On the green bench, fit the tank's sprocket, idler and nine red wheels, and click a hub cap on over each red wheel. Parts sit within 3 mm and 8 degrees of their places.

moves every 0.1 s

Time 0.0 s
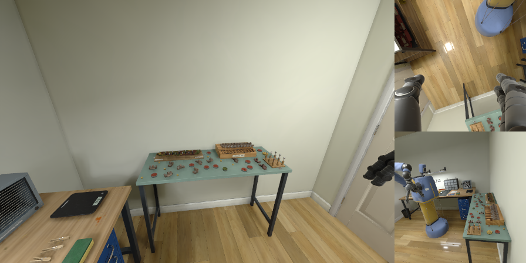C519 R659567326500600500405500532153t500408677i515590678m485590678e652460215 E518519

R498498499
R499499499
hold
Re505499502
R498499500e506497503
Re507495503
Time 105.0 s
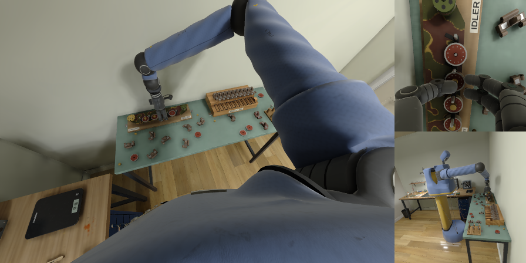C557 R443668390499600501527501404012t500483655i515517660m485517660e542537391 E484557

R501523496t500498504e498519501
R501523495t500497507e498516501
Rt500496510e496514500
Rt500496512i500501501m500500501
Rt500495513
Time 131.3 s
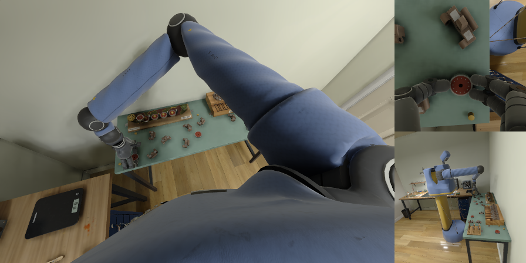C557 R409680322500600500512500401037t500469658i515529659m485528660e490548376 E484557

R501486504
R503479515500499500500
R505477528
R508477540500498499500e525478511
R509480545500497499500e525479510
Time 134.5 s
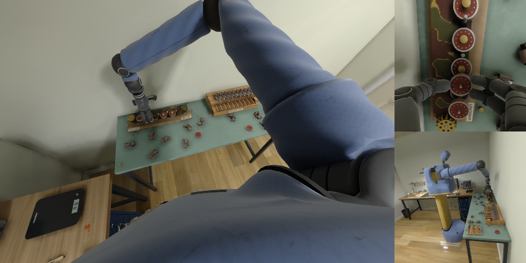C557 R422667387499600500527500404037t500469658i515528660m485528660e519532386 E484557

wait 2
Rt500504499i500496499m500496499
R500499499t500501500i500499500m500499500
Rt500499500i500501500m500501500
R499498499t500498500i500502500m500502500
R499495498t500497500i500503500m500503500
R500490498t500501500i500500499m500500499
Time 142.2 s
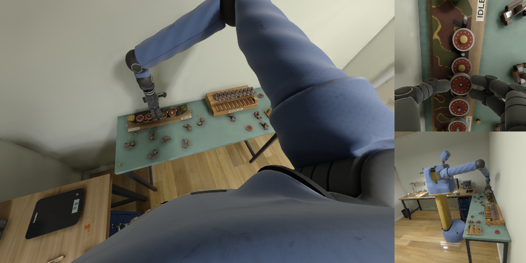C557 R435665391500600500527500404035t500470658i515528660m485528660e532529389 E484557

R500506499
hold
hold
hold
Rt500504499i500496499
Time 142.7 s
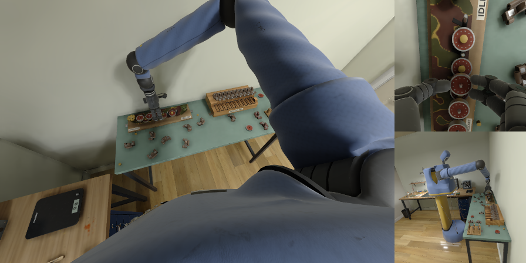C557 R436667391500600500527500404035t500470658i515528660m485528660e532531389 E484557

R499499499t500501500i500498500m500499500
Rt500499500i500501500m500501500
R499498499t500498500i500502500m500502500
R499495499t500497500i500504500m500504500
R500490498t500501500i500500499m500500499
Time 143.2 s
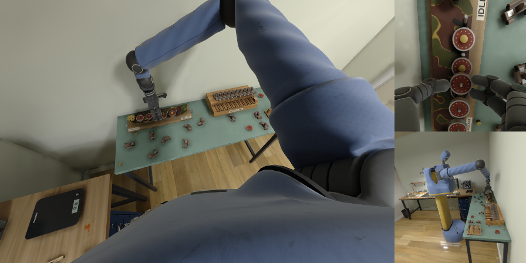C557 R435666391500600500527500404041t500467658i515531660m485530660e532530389 E484557

R505484498t500497500i500503500m500504500
R512481497i500503500
R527485496
R541492494e539493503
R550497493e545493502
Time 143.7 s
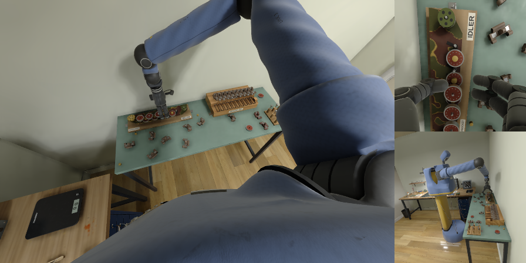C557 R449659389499600501527501404046t500465658i515534660m485533660e544525389 E484557

R554498493
R555499493
R554500493
R556502492e551498495
R556502492
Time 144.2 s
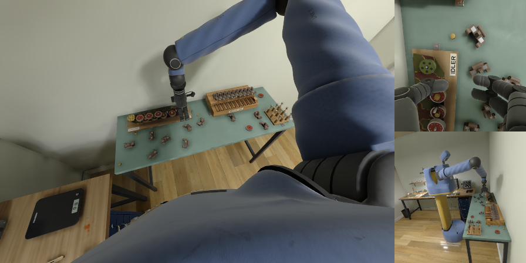C557 R479660386499600501527501404046t500465658i515534660m485533660e572522388 E484557

R555501492
R555502492
R556503492e554501486
R555503493
R555503493
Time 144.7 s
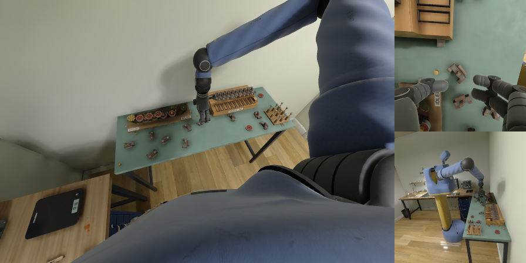C557 R509662382499600500527501404046t500465658i515534660m485533660e601522381 E484557

R556504492e552505479
R555504492
R554504492
R555505493
R555505492499500499500e552507467
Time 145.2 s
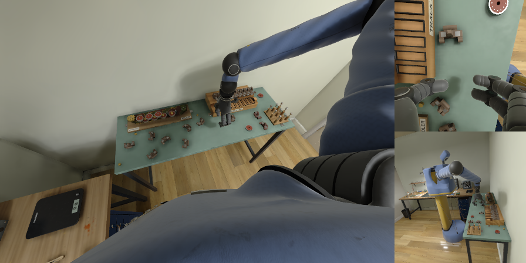C557 R539665379499600500527500404046t500465658i515534660m485533660e630526367 E484557

R555505492e551507464
R554505493e549510462
R555506492e548513459
R554507492e546515457
R552509493e544523455
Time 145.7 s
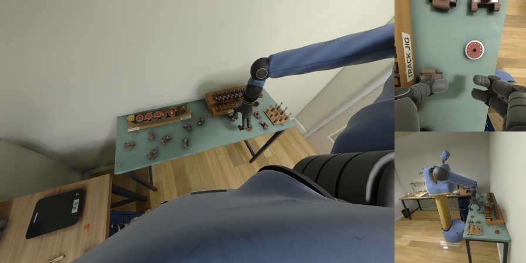C557 R569669375499600500527500404046t500465658i515534660m485533660e656532345 E484557

R547509493e540532455
R538509494e532530461
R528508496e522522471
R517507497e513516482
R508505498e507509490
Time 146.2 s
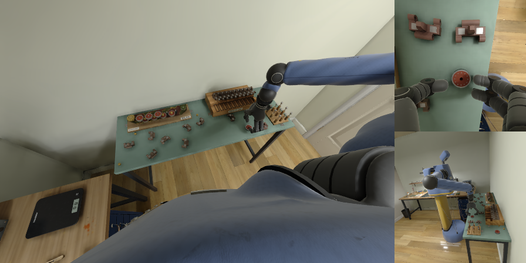C557 R584674373499600500527500404046t500465658i515534660m485533660e671544327 E484557

Re503505496
R500499499
hold
hold
R499499499
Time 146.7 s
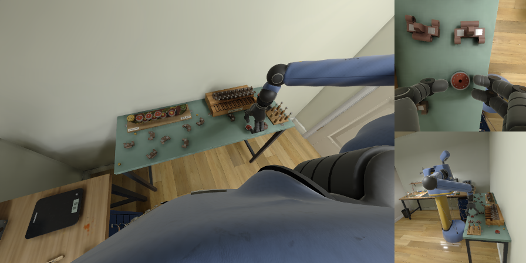C557 R585674373500600500527500404046t500465658i515534660m485533660e671545326 E484557

hold
hold
hold
R499503499
R498508499
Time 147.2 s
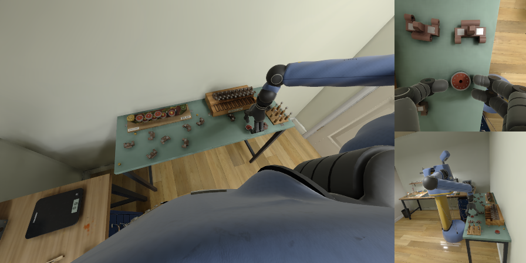C557 R585676374500600500527500404046t500465658i515534660m485533660e671545327 E484557

R498510499
R498508500
R499506500
R500505499t500503500i500496500m500496500
R499503498i500495500
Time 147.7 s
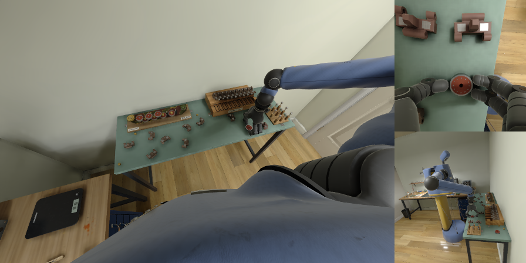C557 R585680374500600500527500404044t500466658i515532660m485532659e670547329 E484557

R499501499t500503500m500495500
Rt500505501i500496501m500496501
Rt500500501i500496501m500496501
Rt500501500i500499500m500500501
Rt500503498i500498499m500498499
Rt500506497i500497498m500497498
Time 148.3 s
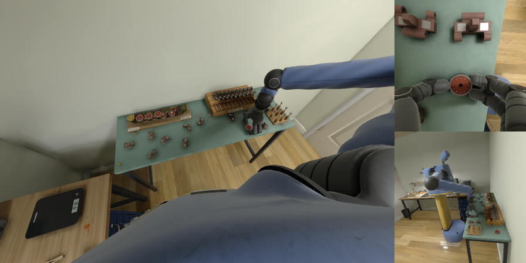C557 R585680374500600500527500404038t500469658i515529659m485529659e670547329 E484557

Rt500506498
R499499499t500506499i500495499m500495499
R498492499
R495485499
R482482501t500506498
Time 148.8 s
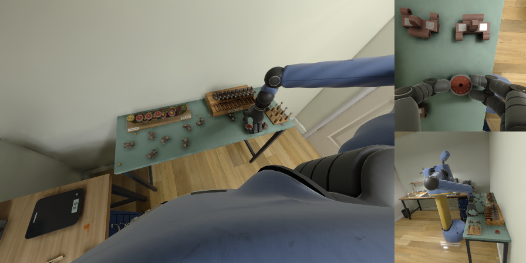C557 R583677374500600500527500404037t500469658i515529660m485528660e670546328 E484557

R468483504
R456485507
R450486507
R448487507
R448488507
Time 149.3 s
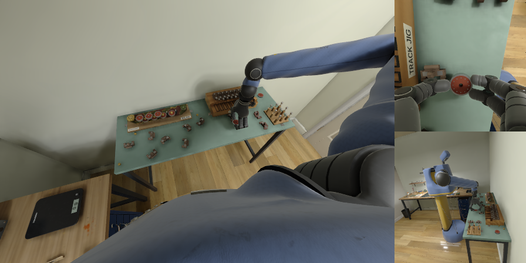C557 R559670378500600500527500404037t500469658i515529660m485528660e655543347 E484557

R449489507e461493537
R448489507e458493536
R448490507e459493533
R448491507e457495531
R447490507e456496529
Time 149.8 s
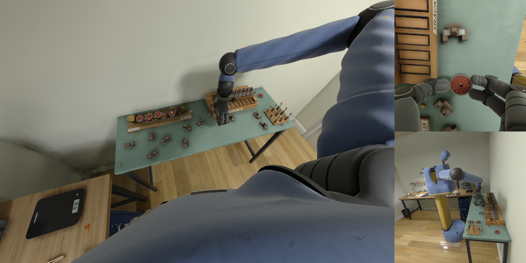C557 R531666382500600499527499404037t500469658i515529660m485528660e632539367 E484557

R447492507e455498527
R448492507e456497524
R448491507
R448492507
R447492507
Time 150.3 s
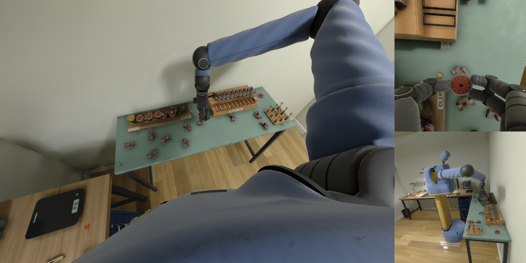C557 R504662387500600499527499404037t500470658i515529660m485528660e606537381 E484557

R447494507e453499516
R447494507e453498514
R448494507e453499512
R447493507501500501500e449490510
R447496506e446483507
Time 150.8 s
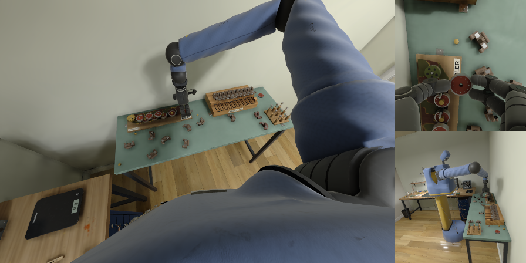C557 R476660391500600499527499404037t500470658i515529660m485528660e578534388 E484557

R448496507e447489505
R451497507
R455498506
R464502504
R475503503
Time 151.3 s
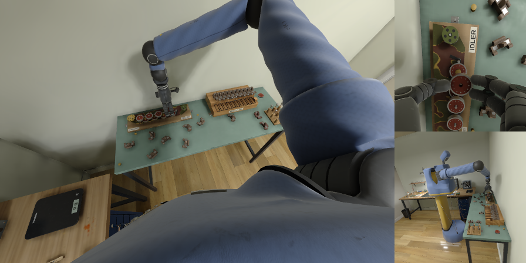C557 R453660395500600499527499404037t500470658i515529660m485528660e554532391 E484557

R485503501
R493503500
R497501499
hold
R499499499
hold
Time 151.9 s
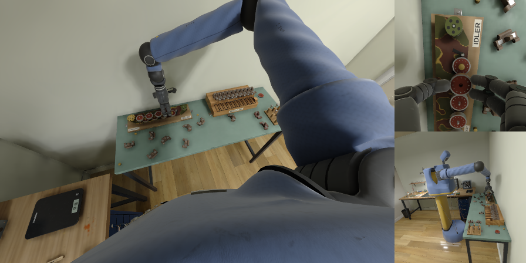C557 R450661395499600500527500404037t500470658i515529660m485528660e550533391 E484557

hold
hold
R500501499
R499503498
R499504498
R499505499
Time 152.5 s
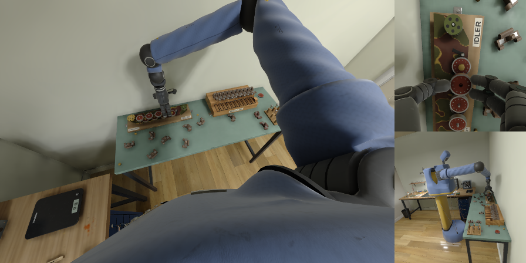C557 R450663395500600500527500404037t500470658i515529660m485528660e550535391 E484557

R499506499
R499507499
R500507499
R500505499
R500502498
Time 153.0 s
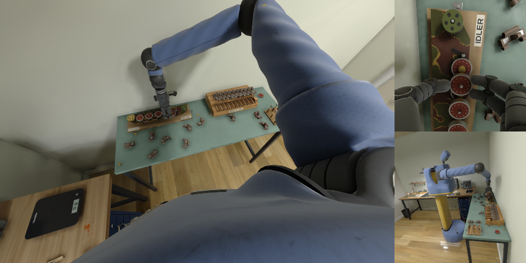C557 R450667395499600500527500404037t500470658i515529660m485528660e549537391 E484557

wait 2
R499500499
Rt500505498i500496499m500496499
Rt500502500i500499500m500499500
R500499499t500499500i500501500m500501500
Rt500498500i500502500m500502500
R500498499t500497500i500503500m500503500
R499495499i500502500m500502500e496495499
R500490499t500497500i500503500m500503500e498491499
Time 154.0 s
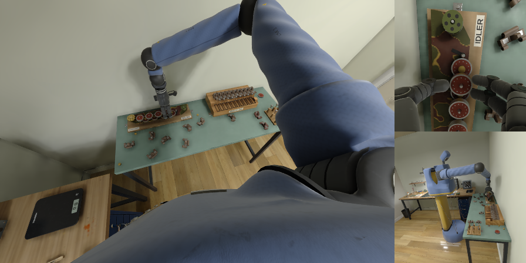C557 R450666395499600500527500404042t500467658i515531660m485531660e549536391 E484557

R504483500e504491499
R511478502m500502500e515491500
R526481507e525489499
R539483512e536488498
R547486514
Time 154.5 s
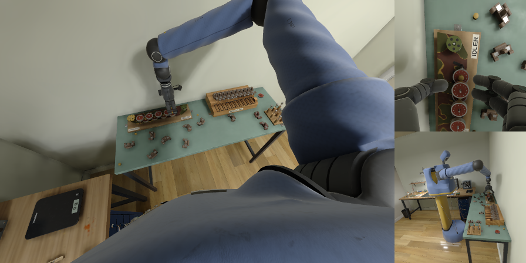C557 R460657398500600500527500404047t500465658i515534660m485534660e560529390 E484557

R550486515
R551488515
R550489515500500499500
R550491515e544493490
R551491515e542494489
